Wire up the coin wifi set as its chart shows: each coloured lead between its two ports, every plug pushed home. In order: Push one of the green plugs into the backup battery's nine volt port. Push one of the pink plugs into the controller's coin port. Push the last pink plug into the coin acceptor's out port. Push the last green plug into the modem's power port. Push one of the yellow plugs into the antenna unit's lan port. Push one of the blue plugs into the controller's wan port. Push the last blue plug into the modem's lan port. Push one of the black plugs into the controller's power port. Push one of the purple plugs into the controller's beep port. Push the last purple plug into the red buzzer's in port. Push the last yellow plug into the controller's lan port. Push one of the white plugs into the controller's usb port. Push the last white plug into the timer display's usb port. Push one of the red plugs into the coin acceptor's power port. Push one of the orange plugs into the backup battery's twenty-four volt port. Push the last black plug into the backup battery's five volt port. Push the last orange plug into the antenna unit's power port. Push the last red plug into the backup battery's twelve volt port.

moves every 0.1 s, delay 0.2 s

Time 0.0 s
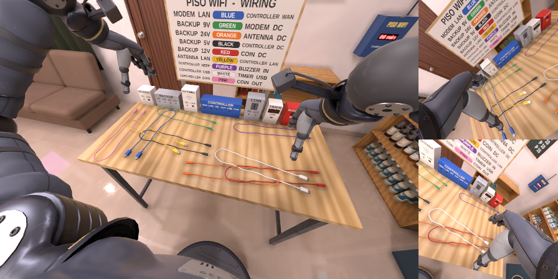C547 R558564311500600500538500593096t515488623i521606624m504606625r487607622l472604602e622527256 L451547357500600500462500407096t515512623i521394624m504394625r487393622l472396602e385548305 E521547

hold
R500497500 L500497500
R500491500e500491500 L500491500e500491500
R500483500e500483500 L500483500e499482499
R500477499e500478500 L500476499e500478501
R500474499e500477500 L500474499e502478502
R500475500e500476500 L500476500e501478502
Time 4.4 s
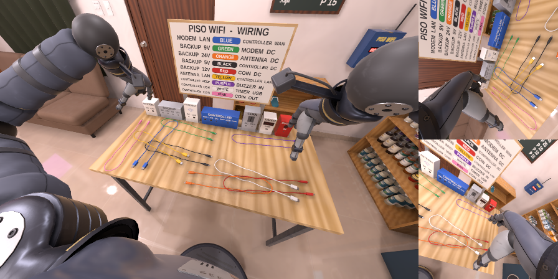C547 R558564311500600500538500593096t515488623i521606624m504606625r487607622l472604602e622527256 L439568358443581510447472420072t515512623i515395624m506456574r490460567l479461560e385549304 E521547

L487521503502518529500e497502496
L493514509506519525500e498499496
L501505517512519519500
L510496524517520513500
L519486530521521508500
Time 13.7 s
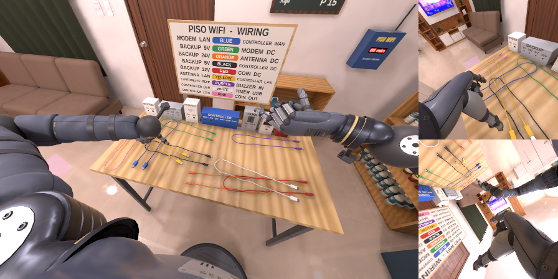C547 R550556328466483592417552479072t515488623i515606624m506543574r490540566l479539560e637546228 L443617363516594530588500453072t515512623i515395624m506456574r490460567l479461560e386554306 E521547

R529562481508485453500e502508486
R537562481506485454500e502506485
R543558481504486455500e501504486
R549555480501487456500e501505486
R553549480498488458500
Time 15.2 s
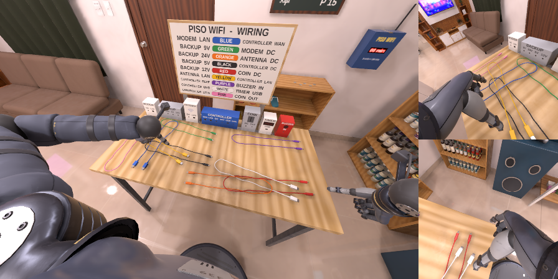C547 R621619293481587546590534474072t515488623i515606624m506543574r490540566l479539560e639552207 L443617363516594530588500453072t515512623i515395624m506456574r490460567l479461560e386554306 E521547

R524497486494500485500
R520496488495500488500
R515497491496501491500
R510498493497501494500
R505499496498500496500
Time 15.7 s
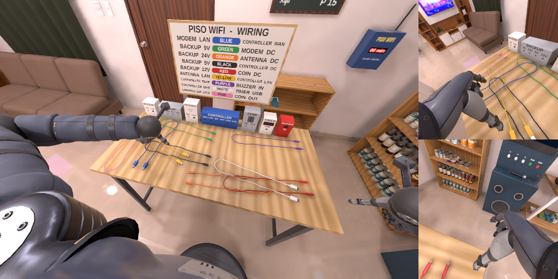C547 R636617284507594535596504472072t515488623i515606624m506543574r490540566l479539560e638553203 L443617363516594530588500453072t515512623i515395624m506456574r490460567l479461560e386554306 E521547

hold
R501499500
hold
R500500500
hold
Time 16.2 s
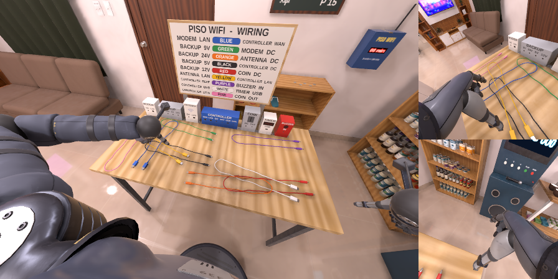C547 R638617283510594533596500472072t515488623i515606624m506543574r490540566l479539560e638553203 L443617363516594530588500453072t515512623i515395624m506456574r490460567l479461560e386554306 E521547

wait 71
B500500504
B500500514
B500500529
R499499501 L498500499 B500500544
R498499502 B500500556
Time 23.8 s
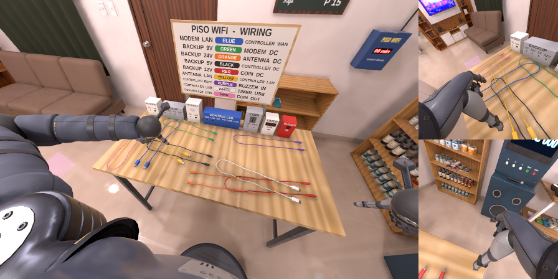C547 R638617283510594533596500472072t515488623i515606624m506543574r490540566l479539560e638553201 L443617363516594530588500453072t515512623i515395624m506456574r490460567l479461560e387554308 E521547

L498500500 B500500565
R499500501 L499500500 B500500571
B500500575
B500500575
B500500572
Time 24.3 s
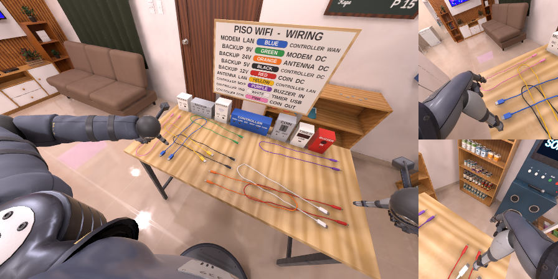C547 R637617284510594533596500472072t515488623i515606624m506543574r490540566l479539560e638553204 L443617363516594530588500453072t515512623i515395624m506456574r490460567l479461560e386554306 E521547

B500500566
L500500500500499500500 B500500558
B500500547
R501500499 L501499500500500500500 B500500534
B500500519
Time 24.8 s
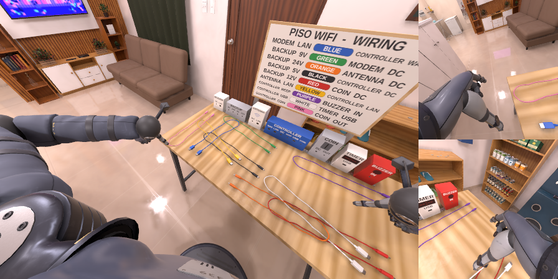C547 R637617284510594533596500472072t515488623i515606624m506543574r490540566l479539560e638553204 L443617363516594530589500453072t515512623i515395624m506456574r490460567l479461560e386554306 E521547

R501500498 B503500506
L502500500 B513500499
B527500498
B542500499
B553500499
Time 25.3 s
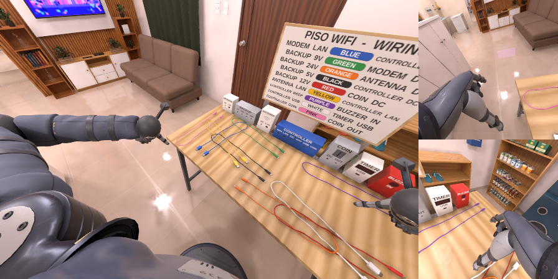C546 R638617284510594533596500472072t515488623i515606624m506543574r490540566l479539560e638553204 L443617364516594531588500453072t515512623i515395624m506456574r490460567l479461560e386554306 E521547

B559500499
B559500499
B555500499
B547500499
B536500499
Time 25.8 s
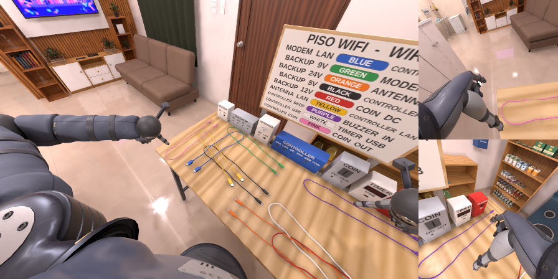C547 R637617283510594533596500472072t515488623i515606624m506543574r490540566l479539560e637553200 L443617363516594530588500453072t515512623i515395624m506456574r490460567l479461560e385554303 E521547

B521500500
B507500498
B500500493
B499500484
B500500474
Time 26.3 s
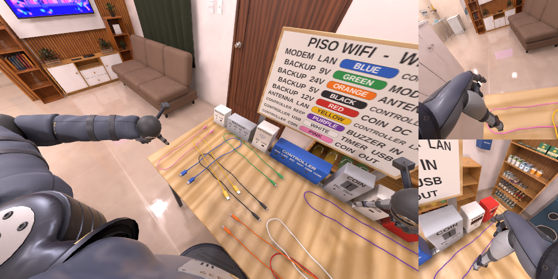C547 R637617283510594533596500472072t515488623i515606624m506543574r490540566l479539560e638553203 L443618363516594530588500453072t515512623i515395624m506456574r490460567l479461560e386554305 E521547

R502502501 L503501503 B500500465
B500500457
B500500450
B500500443
R500499499500501500500 B500500436
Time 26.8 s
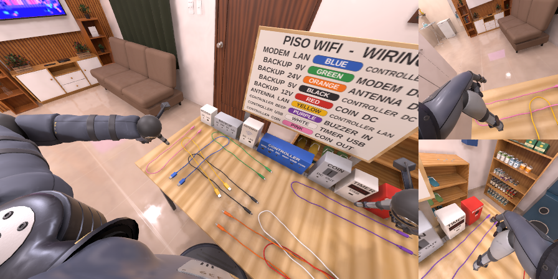C547 R638617283510594533596500472072t515488623i515606624m506543574r490540566l479539560e638553202 L443617363516594530588500453072t515512623i515395624m506456574r490460567l479461560e386554306 E521547

R501500500 L501500501500501500500 B500500430
B500500425
R501500499 B500500422
B500500419
B500500417
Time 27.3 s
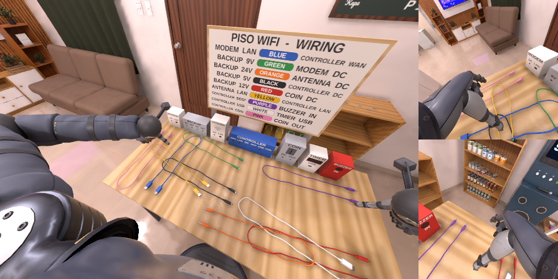C547 R638617283510594533596500471072t515488623i515606624m506543574r490540566l479539560e639553207 L443617363516594530588500452072t515512623i515395624m506456574r490460567l479461560e384554303 E521547

B500500416
L501500500 B500500416
B500500417
L500500499 B500500419
B500500422
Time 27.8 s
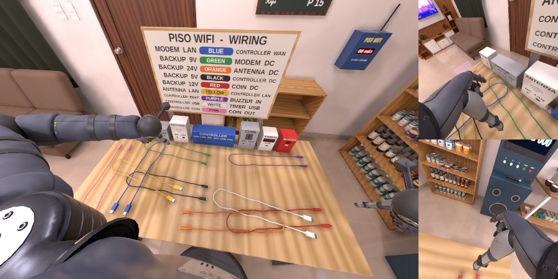C547 R638617283510594533596500471072t515488623i515606624m506543574r490540566l479539560e639553207 L444617363516594530588500452072t515512623i515395624m506456574r490460567l479461560e384554303 E521547

B500500426
B500500432
B500500438
L499500500 B500500444
R499500500 B500500451
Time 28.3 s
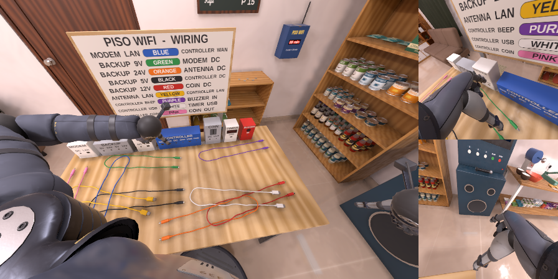C547 R638617283510594533596500471072t515488623i515606624m506543574r490540566l479539560e638553206 L444617363516594530588500452072t515512623i515395624m506456574r490460567l479461560e384554304 E521547

B500500460
R499500501 L499500500 B500500468
B500500477
L499500500 B500500486
R499499501500499500500 L498500499500499500500
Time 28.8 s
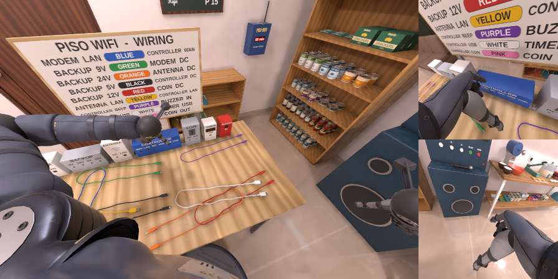C547 R638617283510594533596500471072t515488623i515606624m506543574r490540566l479539560e638553204 L443617363516594530588500452072t515512623i515395624m506456574r490460567l479461560e385554305 E521547

hold
R500499500500500500500
R500500500
hold
hold
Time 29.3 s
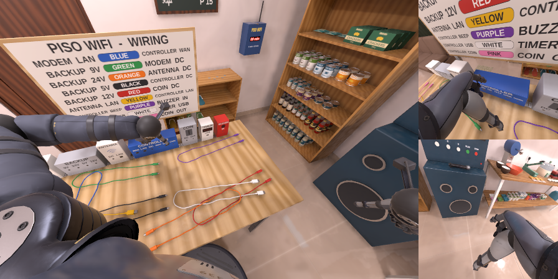C547 R638617283510594533596500472072t515488623i515606624m506543574r490540566l479539560e638553203 L443617363516594530588500453072t515512623i515395624m506456574r490460567l479461560e386554306 E521547

hold
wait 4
E510504
E532514
E557525
E568531
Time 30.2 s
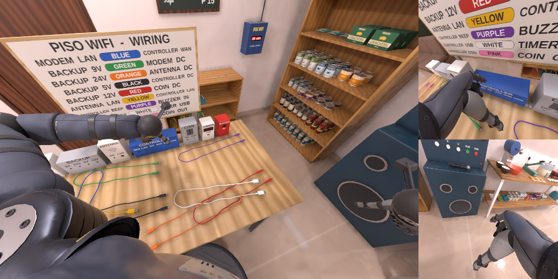C547 R639617281510594533595500470072t515488623i515606624m506543574r490540566l479539560e638553201 L445617364516594530587500452072t515512623i515395624m506456574r490460567l479461560e388554308 E523547

E557525
hold
hold
hold
hold
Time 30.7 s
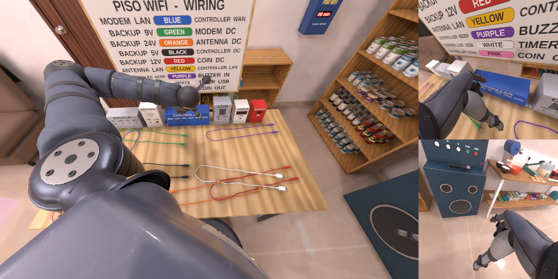C554 R647615243519594528583500445072t515488623i515606624m506543574r490540566l479539560e624550166 L485615376524594524571500429072t515512623i515395624m506456574r490460567l479461560e414551339 E538554

hold
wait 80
L498503498500503500500t500498501i500506502
L495506496499506501500t500490501i500516500
L491510493499510502500t500488501i500516498
L489514490498513502500t500487501i500511494
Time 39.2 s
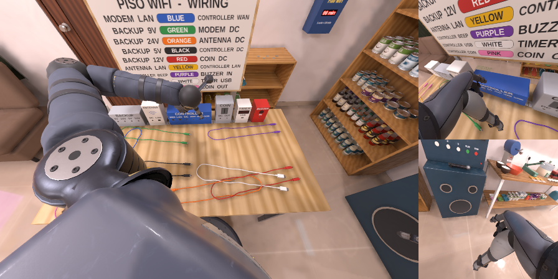C554 R647615242519594528583500444072t515488623i515606624m506543574r490540566l479539560e624550165 L484616376525594523567500426065t515510624i515402626m506456574r490460567l479461560e412552338 E539554

L487517489498515502500i501512483
L486518489498517502500i501511486
L485518489499518502500t500499497i501510490
L486517488499517503500t500495493i501510498
L486517487499517503500t500490485
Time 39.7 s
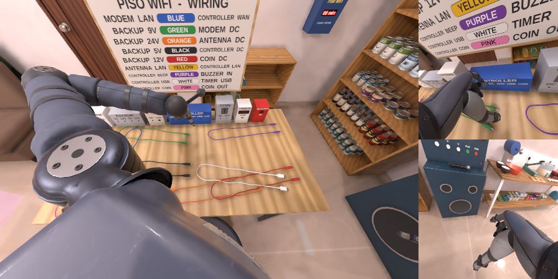C554 R647615242519594528583500444072t515488623i515606624m506543574r490540566l479539560e624550165 L478625370526596513544500410041t515496625i516424608m506456574r490460567l479461560e401552328 E539554

L486518488499517503500t501489484
L486518488499517503500t501490489i501504500
L486518489499517503500t501491495
L486518489499517503500t501490499i500502500
Re501500500 L486517489500517503500t500499499i500503499r500500499e489499482
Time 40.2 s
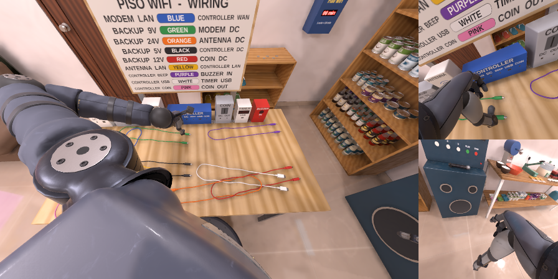C554 R647615242519594528583500444072t515488623i515606624m506543574r490540566l479539560e624550165 L471633364522597504517500401022t517482608i517433608m506457574r490460567l479461560e395551320 E539554

L487515490500516503500t500494497i501509496m500500497r500500497l500499498
L488514490500514502500t500498500i500500499m501500500r500500499l500499500
Re501500500 L491512492500511501500t500497500i499497501m500500501r500500501e489516476
L495508494500508501500t500501501i499495502l500500501e492516481
L497505496500505501500t501498500e496508490
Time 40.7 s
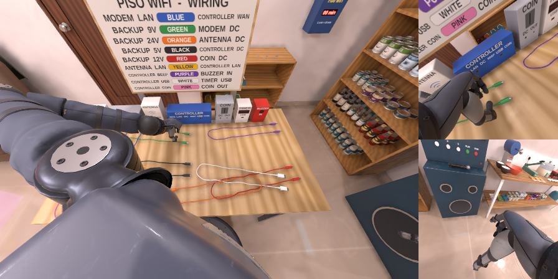C554 R647614242519594528583500444072t515488623i515606624m506543574r490540566l479539560e624550165 L463642358517598498487500401012t517473606i518436607m507457574r490460565l479460560e388552308 E539554

Le499500498
hold
hold
hold
hold
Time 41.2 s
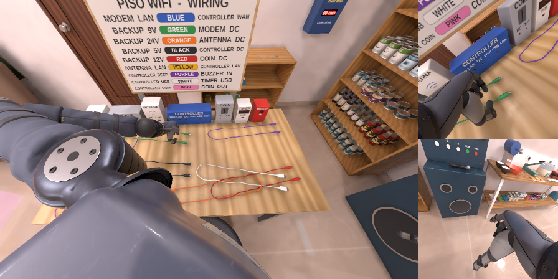C554 R647615242519594528583500444072t515488623i515606624m506543574r490540566l479539560e624550166 L463644357516599497482500402011t518471606i517434608m506457574r490460566l478461560e387555306 E539554

L501500501
L502500501 B500500501
R500500502 B500500503
R500500503 L501500500 B500500505
R499500504500499500500 L502500500 B500500506
R499500503 L503500501500501500500 B500500507
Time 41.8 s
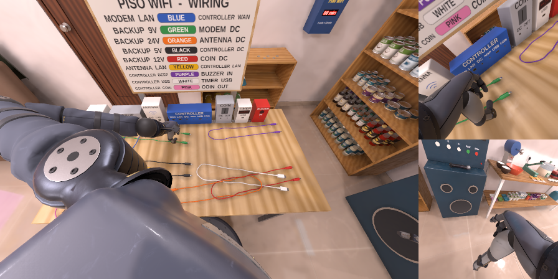C554 R647614243519594528583500444072t515488623i515606624m506543574r490540566l479539560e624550166 L463644357516599497482500402011t518471606i517434608m506457574r490460566l478461560e387555307 E539554

R499500503 L505500501 B500500508
R500500503500499500500 L506500502500501500500 B500500510
R500500504 L508499502500502500500 B500500511
R500500503 L508499502500502500500 B500500512
R499500503 L510500502500502500500 B500500513
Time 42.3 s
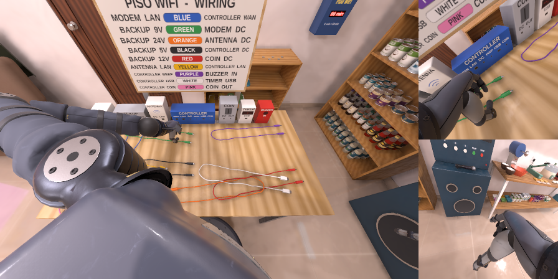C554 R647615245519594529584500446072t515488623i515606624m506543574r490540566l479539560e625550168 L466644358516599497480500402011t518471606i517434608m506457574r490460566l478461560e389555310 E539554

L511500502500502500500 B500500514
R500499503500499500500 L512500503500503500500 B500500515
R500499503 L513500503500503500500 B500500516
R499500503 L514500503500503500500 B500500517
R499500503 L515500502500503500500 B500500518
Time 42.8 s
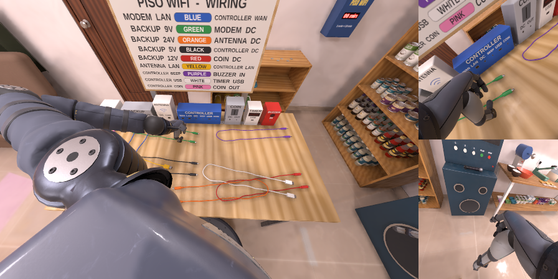C554 R647614246518594529584500446072t515488623i515606624m506543574r490540566l479539560e625549169 L472644359516599496476500403011t518471606i517434608m506457574r490460566l478461560e392554316 E539554

R500500503500499500500 L516500502500503500500 B500500520
R500500503 L516500503500503500500 B500500521
L517500503500504499500 B500500521
R499500501 L519500502500504499500 B500500521
R499500501 L520500501500504500500 B500500522
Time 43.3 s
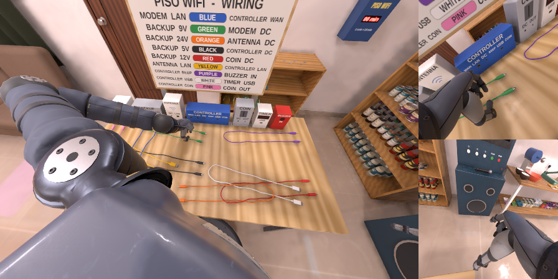C554 R647614247518594529585500447072t515488623i515606624m506543574r490540566l479539560e626549170 L481644360516599495470500405011t518471606i517434608m506457574r490460566l478461560e398554324 E539554

R500500502 L521499502500504500500 B500500523
R500500502 L521499502500505500500 B500500524
R499500502500499500500 L521500501500505500500 B500500524
L522500500500505500500e520496519 B500500524
R500500501 L523500500500505500500e522495519 B500500525
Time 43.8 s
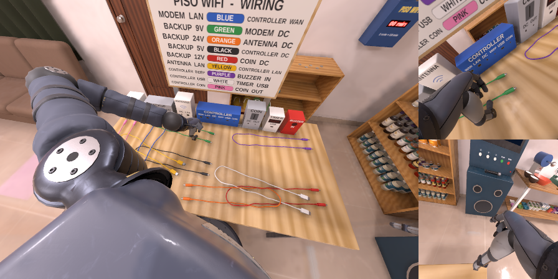C554 R646615248518594529585500447072t515488623i515606624m506543574r490540566l479539560e626549170 L491644361516599494463500407011t518471606i517434608m506457574r490460566l478461560e406553332 E539554

R500500501 L524500500500505500500 B500500525
R500500501 L523500499500504500500 B500500525
L524499499500505500500 B500500525
L523500499500505500500 B500500526
L524500498500505500500 B500500526
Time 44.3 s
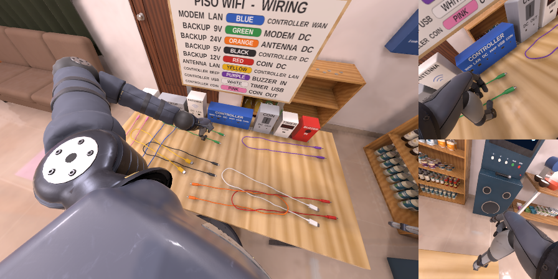C554 R646615249518594529585500448072t515488623i515606624m506543574r490540566l479539560e626549170 L503644360515599492455500411011t518471606i517434608m506457574r490460566l478461560e417552341 E539554

R500500501 L524500498500505500500 B500500526
L524500498500505500500 B500500525
R500500500 L524500497500505500500e523498511 B500500525
R500500499 L524499496500505500500e524498510 B500500525
L524499496501505500500e523497509 B500500525
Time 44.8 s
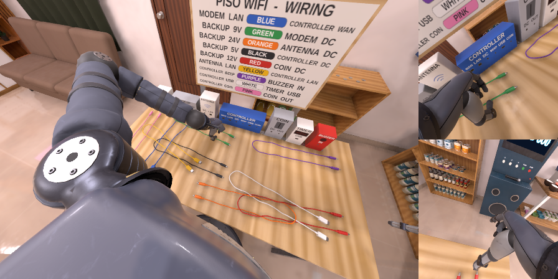C554 R646615249518594529585500448072t515488623i515606624m506543574r490540566l479539560e626549171 L516644359514599491447499415011t518471606i517434608m506457574r490460566l478461560e429551347 E539554

R500500499 L523500495500505499500e522499508 B500500524
R500500498 L523500495500505499500 B500500523
L523500495500505500500 B500500523
R500499499 L522499494500505500500 B500500523
R500500499 L521500494500504500500 B500500522
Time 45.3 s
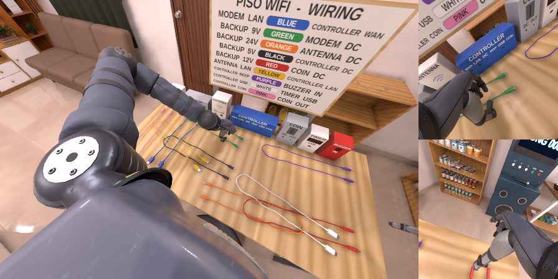C554 R646615248518594529585500448072t515488623i515606624m506543574r490540566l479539560e626549170 L528644357514599490439500421011t518471606i517434608m506457574r490460566l478461560e441550352 E539554

R500500498 L520500494500504500500 B500500521
R500500498500501500500 L520500494500504500500 B500500520
R500500498 L520499494500504500500 B500500520
R501500498 L519499494500504500500 B500500519
R501500498 L517500494500504500500e518498501 B500500517
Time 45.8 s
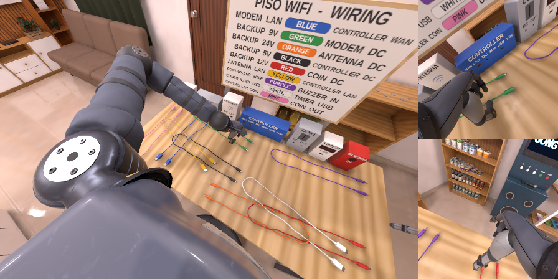C554 R646615248518594529585500447072t515488623i515606624m506543574r490540566l479539560e626549171 L540644353512599488432500426011t518471606i517434608m506457574r490460566l478461560e453550354 E539554

R500500497 L516500494500504500500e519499501 B500500516
R500499497500501500500 L516500493500504500500e517498501 B500500515
R500499497 L515499494500503499500 B500500515
R501500498 L513499495500503499500 B500500514
R500500498 L512500495500503500500 B500500512
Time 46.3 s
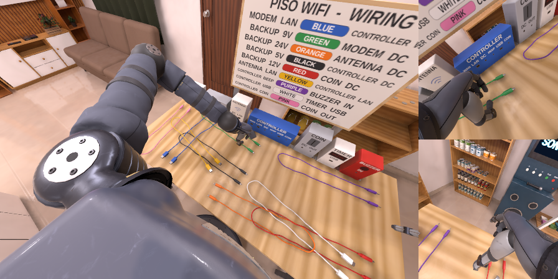C554 R647614246518594529584500446072t515488623i515606624m506543574r490540566l479539560e625549169 L549644349512599487427500431011t518471606i517434608m506457574r490460566l478461560e462550354 E539554

R500500497 L512500495500503500500 B500500511
R501500496500501500500 L512500494500502500500 B500500509
R501500497 L510500495500502500500 B500500508
R500500497 L509500496501502500500 B500500507
R500500497 L507500497501502500500 B500500506
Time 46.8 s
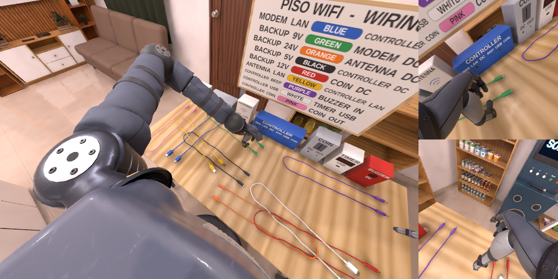C554 R647615245519594529584500445072t515488623i515606624m506543574r490540566l479539560e625550168 L555644346511598487424500435011t518471606i517434608m506457574r490460566l478461560e468550354 E539554

R500500497 L505500497 B500500505
R500500497500501500500 L505499497500501500500
R500500497 L504499498 B500500502
R501500496 L504500498500501500500
hold
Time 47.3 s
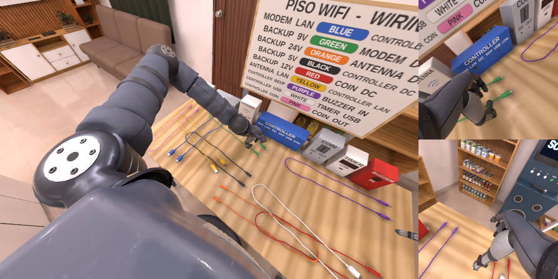C554 R647615243519594528583500445072t515488623i515606624m506543574r490540566l479539560e624550167 L558644345511599487423500436011t518471606i517434608m506457574r490460566l478461560e470550354 E539554

R500500497500501500500 L502500499
hold
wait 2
E494500
E474500
E442500
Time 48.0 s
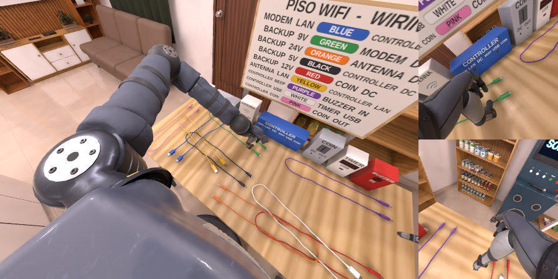C554 R647615242519594528583500444072t515488623i515606624m506543574r490540566l479539560e624550166 L559644345510599487422500437011t518471606i517434608m506457574r490460566l478461560e471550354 E539554

E409500
E388500
E384500
E401500
E434500
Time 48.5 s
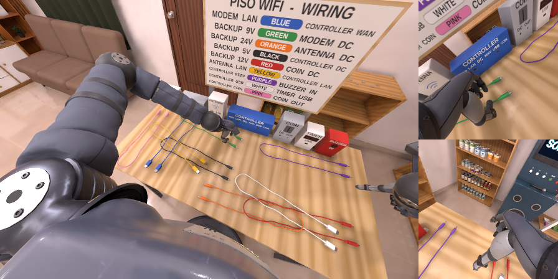C554 R637615287509594533596500472072t515488623i515606624m506543574r490540566l479539560e638550207 L521644357514599491446500416011t518471606i517434608m506457574r490460566l478461560e435550338 E521554

hold
hold
hold
hold
hold
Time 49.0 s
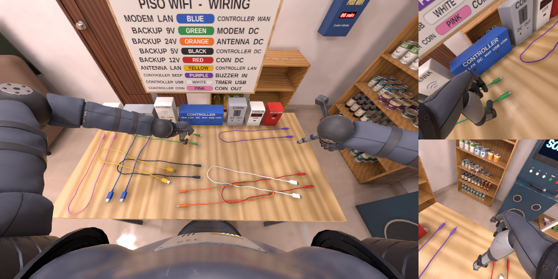C554 R610615330497594534600500508072t515488623i515606624m506543574r490540566l479539560e639550256 L477644356516599496478500402011t518471606i517434608m506457574r490460566l478461560e402550308 E500554

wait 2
Le497504498
L500500500500501500500
Le496507497
L500499500
hold
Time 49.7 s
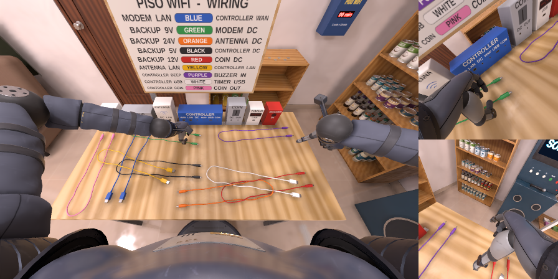C554 R609614330497594534600500508072t515488623i515606624m506543574r490540566l479539560e639550256 L476644356516599496478500402011t518471606i517434608m506457574r490460566l478461560e401551307 E500554

hold
hold
L505506499500499499500e501512500
L510514498500498499500e502522500
L513520497500497500500e507527502
L514520497500496500500e511523504
